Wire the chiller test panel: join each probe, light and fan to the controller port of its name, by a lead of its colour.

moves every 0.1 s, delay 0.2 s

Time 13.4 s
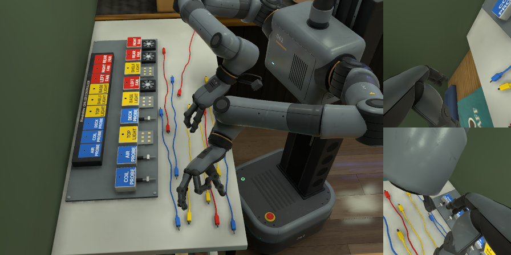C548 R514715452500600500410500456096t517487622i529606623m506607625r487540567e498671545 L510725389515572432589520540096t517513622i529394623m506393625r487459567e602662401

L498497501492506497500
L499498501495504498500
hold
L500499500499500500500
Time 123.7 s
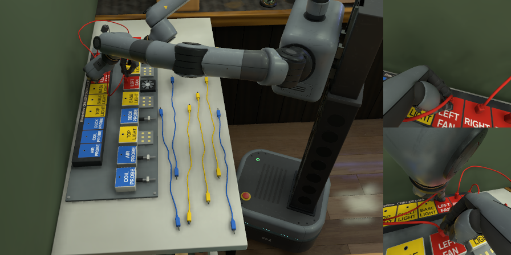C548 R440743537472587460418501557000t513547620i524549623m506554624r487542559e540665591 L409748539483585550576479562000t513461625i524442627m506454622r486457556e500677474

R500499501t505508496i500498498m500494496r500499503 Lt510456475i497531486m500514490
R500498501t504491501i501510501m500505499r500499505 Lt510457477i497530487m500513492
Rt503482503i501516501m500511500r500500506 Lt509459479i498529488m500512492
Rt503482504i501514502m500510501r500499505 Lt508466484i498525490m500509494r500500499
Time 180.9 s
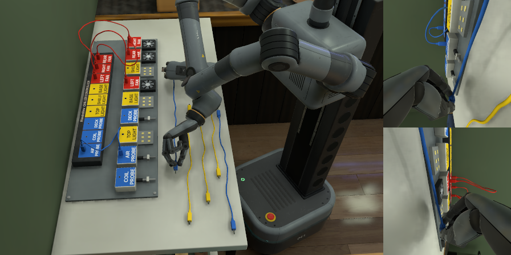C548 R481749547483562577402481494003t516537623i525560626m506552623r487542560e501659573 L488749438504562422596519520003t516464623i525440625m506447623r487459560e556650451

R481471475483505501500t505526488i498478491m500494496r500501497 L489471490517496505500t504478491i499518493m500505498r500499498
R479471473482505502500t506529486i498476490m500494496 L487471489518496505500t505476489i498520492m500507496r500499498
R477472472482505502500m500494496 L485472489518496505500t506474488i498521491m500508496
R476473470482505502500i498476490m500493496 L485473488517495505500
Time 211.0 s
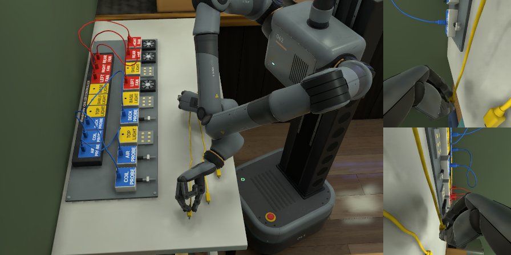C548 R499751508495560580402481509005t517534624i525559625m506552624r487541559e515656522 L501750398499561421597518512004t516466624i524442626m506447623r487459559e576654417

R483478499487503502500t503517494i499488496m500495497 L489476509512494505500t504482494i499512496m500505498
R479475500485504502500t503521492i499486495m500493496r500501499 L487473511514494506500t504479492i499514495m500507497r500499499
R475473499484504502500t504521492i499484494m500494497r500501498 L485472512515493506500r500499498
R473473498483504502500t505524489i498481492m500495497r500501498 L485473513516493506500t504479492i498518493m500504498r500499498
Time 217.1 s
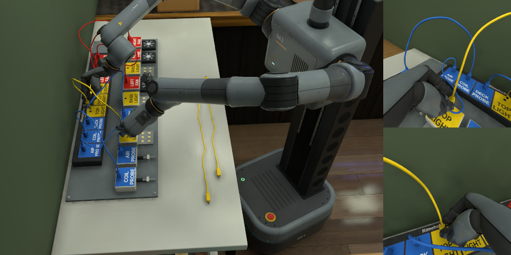C548 R412742501482583446416516553000t517537624i525559627m506544621r486544556e498666575 L445743468452578540552489584000t515462624i525441627m506455621r486457556e554669434

R502503500499500506500 L500504500
R502505499499500506500 L500505499
R502505499500500505500t502522491i498480493m500497498r500499500 L500505499500500499500
R501505500e499503500 L500504500
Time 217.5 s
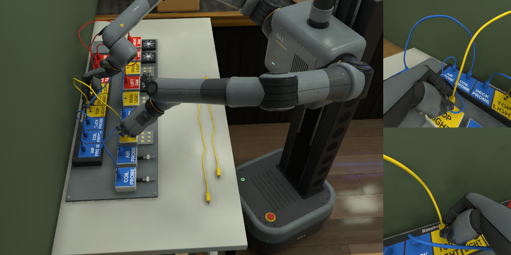C548 R412743501478581446416512552000t517537624i525559627m506544621r486544556e498664574 L445744468452578540553489584000t515462624i525441627m506455621r486457556e554670434

R500505500500500501500e498507503 L500504501
R500505501e499505502 L500504500
R500504501e499502500 L500504500
R500506500t504524490i498479492m500496497e499502499 L500506500
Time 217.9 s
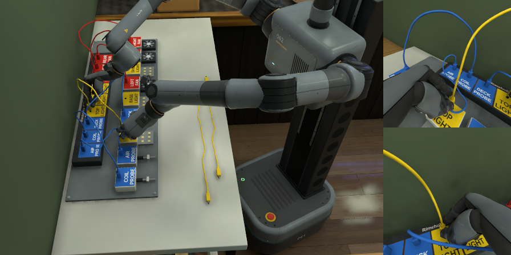C548 R412745501475580446415509552000t516538623i525559627m506544621r486543556e498665574 L445746468453578540552488584000t515462624i525441627m506455621r486457556e554671434

R500508500t505528488i498477491m500494496e499503498 L500507500t505474489i498521492m500505498
Rt505532485i498475490m500492495e499503498 Lt505470486i498523490m500507496
R500506500501500500500t506536482i498472488m500490494 Lt506466483i498525489m500509495
Rt507539479i497470487m500489493 L499505501t507462480i498528488m500510493
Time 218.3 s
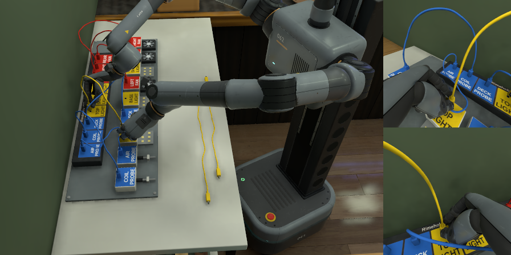C548 R412746501474580445415508552000t516538623i525559627m506544621r486543556e498666574 L446747467452578540552489584000t515462624i525441627m506455621r486457556e553672434

Rt508542475i497468485m500487491 Lt508459477i498530487m500512492
Lt508458475i497531486
Ri497467485 Lt508458475m500513491
R498505500 Li497532485
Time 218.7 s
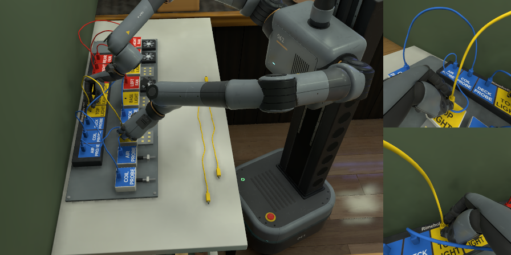C548 R413746501474580446415508552000t516539623i525559627m506543621r486543556e498666574 L446747467452578540552489584000t515460623i525440627m506456621r486457556e553672434

hold
hold
hold
R498506499 L498505501
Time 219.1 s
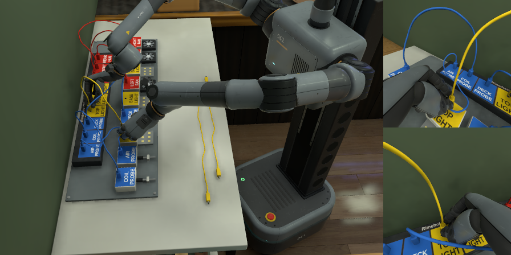C548 R413746501474580446415508552000t516540623i525560627m506543621r486543556e498666573 L446747467452578540552489584000t515460623i525440627m506456621r486457556e553672434

R498507499500501499500t509547469i497463482m500484489 L498507501500499499500t510453468i497536482m500516488
R499509498500506499500t510548467i497462481m500483488 L499509502500494499500t510452467i497537482m500517488
R500511498501512499500 L500511503500488499500e493498516
R501513498501515499500i497461481 L500512503500485499500i497537481e491499520
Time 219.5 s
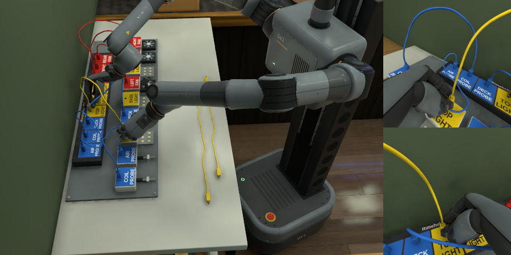C548 R413746501472579446417508555000t515540623i525560627m506543621r486543556e497666572 L446747468450578538549489586000t515459623i525440627m506456621r486457556e553672435

R501514498501514499500 L499513503500487499500i497538481
R499514499501503499500t510548467 L498511501500497499500
R497514500501492499500 L498511499500508499500
R497512501501486499500 L498511498500514499500
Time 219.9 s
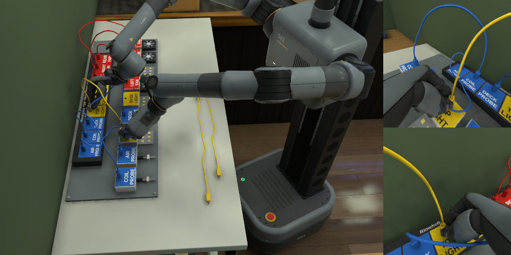C548 R413747501464579451426508567000t515540623i525560627m506542621r486543556e497666567 L446748468445577531536489593000t515459623i525440627m506456621r486457556e550671441

R496513501501486499500 L497512498500514498500
R498513500501496499500 L498512499500504498500
R499514499501508498500 L499513501500492498500
R500514498501514498500 L500514502500486498500
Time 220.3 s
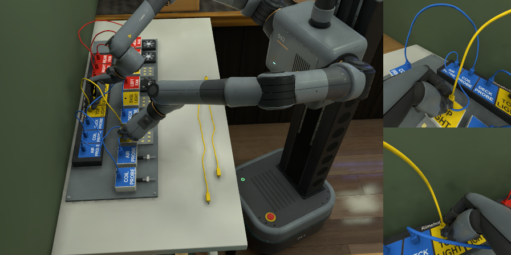C548 R413748501470579446417507556000t516540623i525560627m506542621r486543556e497667571 L446749468449577538549489586000t515459623i525439627m506457621r486457556e552672436

R500514498501514498500 L500513502500486498500
R500511499502509498500 L499511501500491498500
R499507499 L498507501
R498502499 L498503500
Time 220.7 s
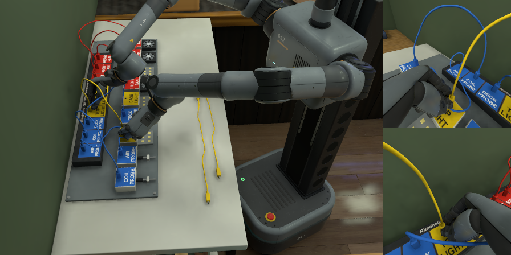C548 R413748501462579452428508569000t516541623i525560627m506542621r486543556e497667566 L446748469443577529534490594000t515459623i525439627m506457621r486457556e550671441

R498499499 L499501500500499498500
R498498499 L499500500
R499497499 L499499500
R499498501
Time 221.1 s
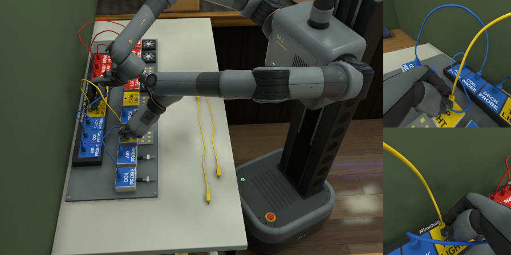C548 R413748500463580453429508570000t515541623i525560627m506542621r486543556e497666567 L446748469444578528532489594000t515459623i525439627m506457621r486457556e550671441

R499498501 L499499500t510455470i497537482m500515489
Lt510454469
Lt510453467i497538481m500517488
hold
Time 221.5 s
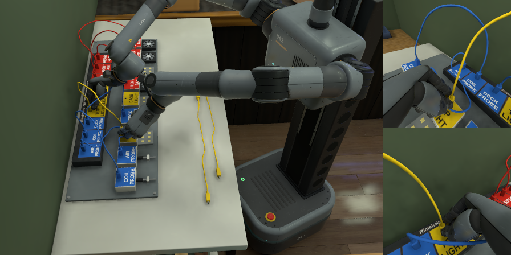C548 R413747500463580453429508570000t515541623i525560627m506542621r486543556e497666567 L446748469445578528532489594000t515459623i525439627m506456621r486457556e550671442

hold
hold
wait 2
R499501500 L500501500
R498502501 L500502500
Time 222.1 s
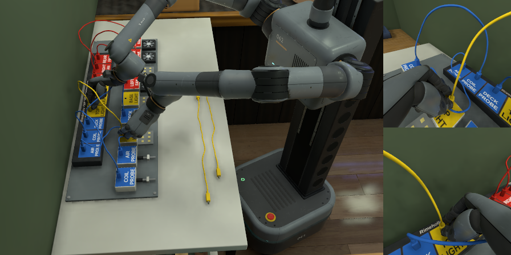C548 R413747500463580453429508570000t515541623i525560627m506542620r486543556e497666567 L446748469445578528532488594000t515459623i525439627m506457621r486457556e550671442

R498504502500495500500 L500503500
R497507501500488500500 Lt509457473i497536484m500514490
R497508502500485500500 L499504500t508462479i497532487m500511493r500499499
R497510502500487500500 L499504500t506468484i498528489m500508495
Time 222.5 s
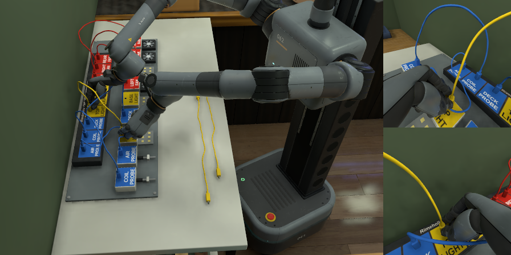C548 R413747500467580450423508564000t516541623i525560627m506541620r486543556e497666569 L446748469444578528532489594000t515459623i525439627m506457621r486457556e550671442

R498510501500497500500 Lt505472487i498526490m500506496
R500510499500508500500 L499505500t506467484i498529489m500508495
R501510498501514499500 Lt507462479i497531487m500511493r500501501
R500511498501514499500 Lt508458475i497534485m500513491
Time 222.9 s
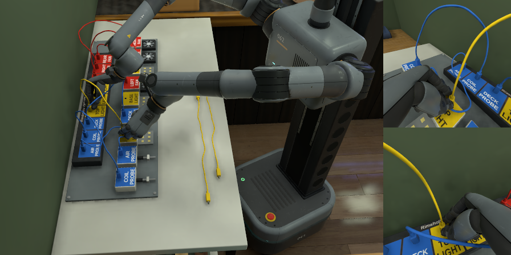C548 R413748501471579447419508558000t516541623i525560627m506541620r486543556e497667572 L446748469444578528532489594000t516460623i525439627m506457621r486456555e550671442

R499511499501503499500 Lt509454470i497536483m500515489
R498511501501492499500e499502503 Lt510451466i497539481m500516488
R497512502501486499500e500502509 L498505501
R496511501501487500500
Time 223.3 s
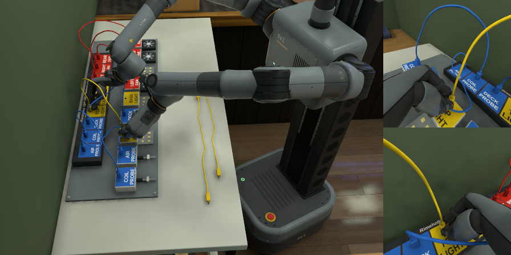C548 R413748501467579449423508564000t516541623i525560627m506541620r486543556e497667569 L446748468444578528532489594000t515460623i525440627m506458621r486457556e550671442

R498511500501497499500 Lm500516488
R500512499501508499500 L498506500
R500512498501514499500
R500512498501514499500
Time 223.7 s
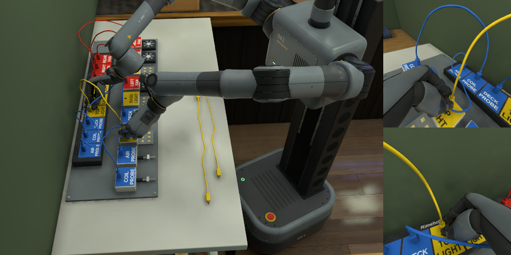C548 R413749501469579448420508560000t516541623i525560627m506541620r486543556e497667570 L446748469444578528532489594000t515460623i525440627m506458621r486457556e550671442

R499512499501503499500
R497512500501492499500
R496512501501486499500
R496511501501486499500
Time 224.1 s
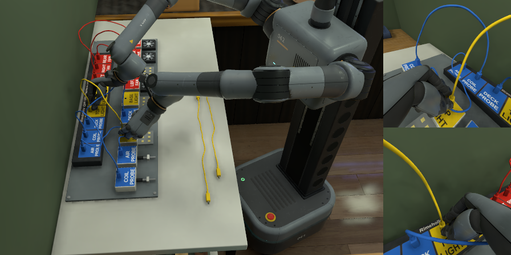C548 R413749501466579449423508564000t516541623i525560627m506541620r486543556e497667569 L446748469444578528532489594000t515460623i525440627m506458621r486457556e550671442

R497508501501491499500 L498505500
R498504500501496499500 L498504500
R498500500 L498502500
R499497499 L499501500
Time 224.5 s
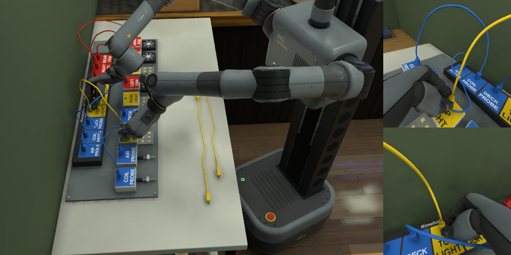C548 R413748501473580445415508553000t516541623i525561628m506541620r486543556e497667573 L446748468444578528532489594000t515460623i525440627m506458621r486457556e550671442

R499496500 L499501501
R499495500
hold
hold
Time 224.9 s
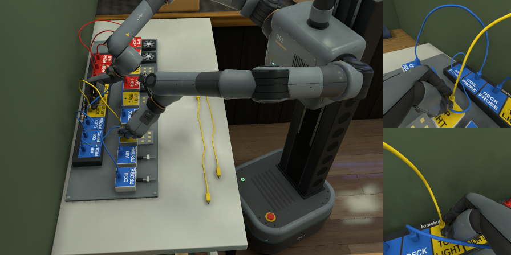C548 R413748501475580446415508552000t516541623i525561628m506541620r486543556e497667574 L446748469445578528532489594000t515460623i525440627m506458621r486457556e550671442

hold
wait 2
R499498501t509544471i497463483m500487490r500500501 Lt509454470i497534485m500514489
R499500501t505526486i498477490m500500497r500499504 Lt505472486i498522491m500501497r500501504
Rt502500498i500497497m500516503r500498508 Lt502499498i500504497m500485503r500500507
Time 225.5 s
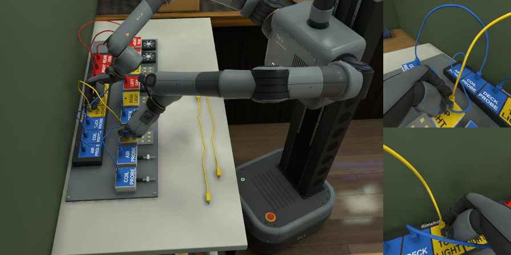C548 R413748501475580446415509552000t516541623i525561627m506541620r486543556e497667573 L446748469445578528532489594000t515460623i525440627m506458621r486457556e550671442

Rt501488501i501505498m500519504r500500507 Lt501511500i501494498m500480503r500502509
Rt500486502i501505498m500520505r500499506 Lt501514501i501494498m500482504r500502507
R501498501t501487501i500503497 L501498499t501513501i500497497m500484504
R503493505501500499500t500495501i500500499 L506491495499501500500t500505500i500500498m500491502
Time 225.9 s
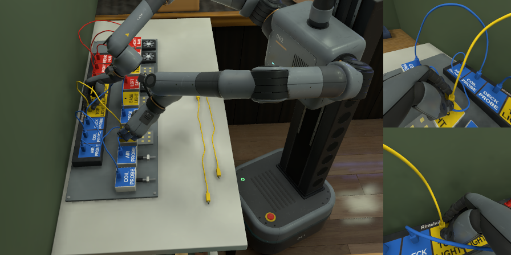C548 R412748501474580446415508552013t517532623i525565625m506559624r487542565e497667574 L445748469445578528532489594013t517467623i525435626m506441623r487460566e550671442

R504483511502499499500t499500500 L510482491498501499500t500499500i500502500m500493502
R506471514505499499500t500502500i500499501 L513470490496502497500t500498500m500499500
R507463515508498499500t500502500 L514461491493504496500m500503500
R508456513511497498500e512480512 L514455491490505494500
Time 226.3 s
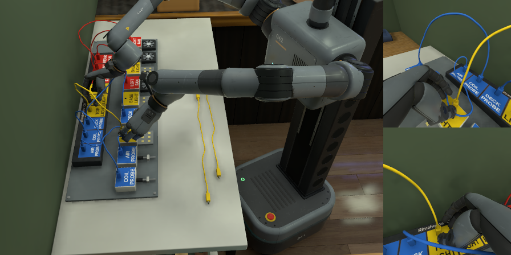C548 R413741505475582449415507552021t517528624i525565625m506565625r487541566e500664578 L449741466447580527533491594021t517471623i525435625m506432625r487460567e553665438

R508453512513497498500e512479508 L513452490488506493500
R510455510515497497500e511481504 L512454489486507492500
R512459509516497497500e510483501 L513459488485508491500
R515465508516496497500e509484499 L514465489486508491500
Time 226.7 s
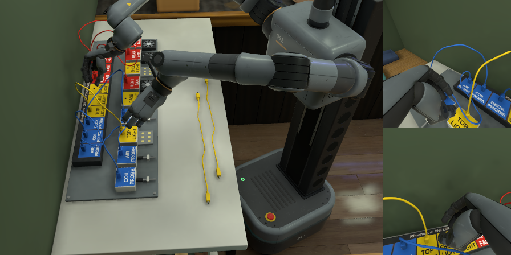C548 R417722511479591464413500550019t517529624i525565625m506565625r487541566e505655582 L455722461457589517541503591019t517471623i525435625m506435625r487460567e560654436

R518471507516496497500 L515470488486507491500
R522477506516497497500 L517477486485507491500
R525481506516497498500 L519482484485508491500
R530487505516497498500 L522487482486508491500
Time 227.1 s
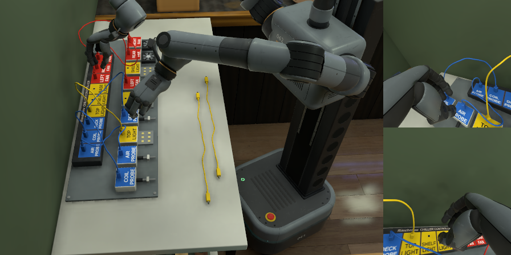C548 R425709515484598485411493544019t517529624i525565625m506565625r487541566e509649582 L462709455471596501553515584019t517471623i525435625m506435625r487460567e566646435

R535493505516497497500 L524493480486507491500
R539499504516497497500 L526499479485507491500
R542503505516496497500 L527503479485507491500e518488494
R544508505516496497500 L528508477486507491500e518490493
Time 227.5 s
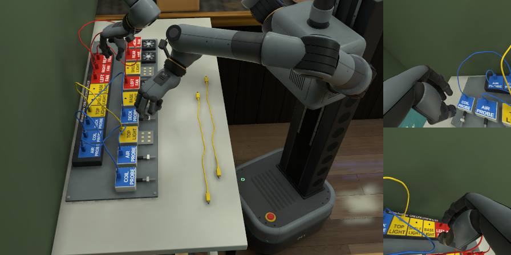C548 R440706518488599508408486538019t517529624i525565625m506565625r487541566e512644582 L473705447484597484564523573019t517471623i525435625m506435625r487460567e573641432

R546512504516497497500e503495495 L529511477486507491500
R548516503517497497500e500497492 L530516477486508491500
R548520503516497497500 L530519477486508491500
R547523503516497497500 L529522477486507491500
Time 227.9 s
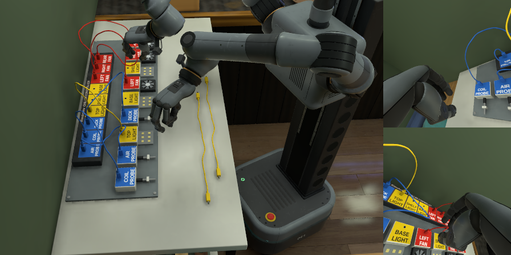C548 R459710521490595531406481529019t517529624i525565625m506565625r487541566e514641581 L486710436493593465575528560019t517471623i525435625m506435625r487460567e581638428

R546526503515497497500 L528525478486507491500
R545528502515497497500e498495469 L527528479486507491500
R544530501515498497500e499495461 L526529481487506492500
R542531501515498497500e498500456 L525531482487506492500
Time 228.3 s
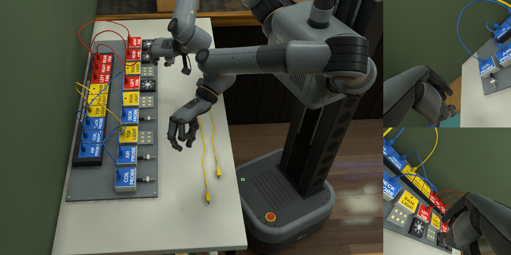C548 R479720523492586551404479520019t517529624i525565625m506565625r487541566e514639571 L499720426500585447585528544019t517471623i525435625m506435625r487460567e585637426

R541534501515498497500 L524534482487507492500
R539537501514497497500 L522537484488507492500
R535538501513497497500 L520538486488506492500
R528537500512498497500 L516537489489505493500
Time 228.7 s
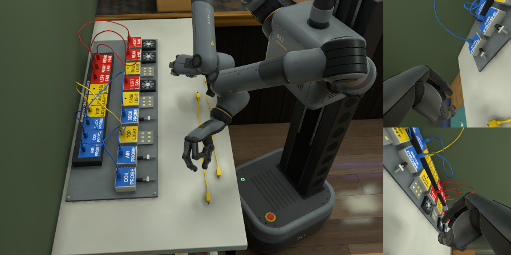C548 R497734524492573568403479511019t517529624i525565625m506565625r487541566e512642551 L509734418503573432592525530019t517471623i525435625m506435625r487460567e583640425

R521535500510498498500 L512535493490505494500
R512529500508499498500 L507529496493504495500
R505521500505499499500 L504521499496502497500
R502511500 L502511500
